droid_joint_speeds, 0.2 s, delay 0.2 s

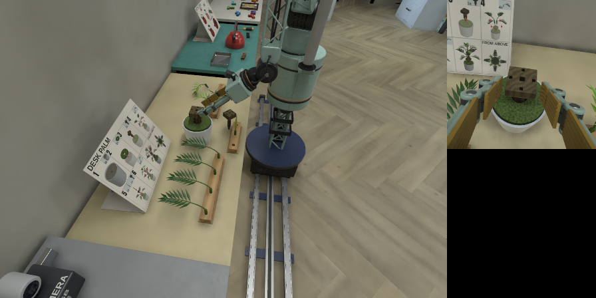R joints -73 47 133 -108 50 0, 452 528 943, 76 1 -64, 1 -100 0, 72. Torso joints 193. Base. Camera 229 1385 1583, 10 -68 -72, -99 -17 2

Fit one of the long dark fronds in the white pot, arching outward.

[-0.01, -0.01, 0.00, 0.01, 0.00, -0.01, 0.59, 0.000, 0.000, 0.000, 0.00]
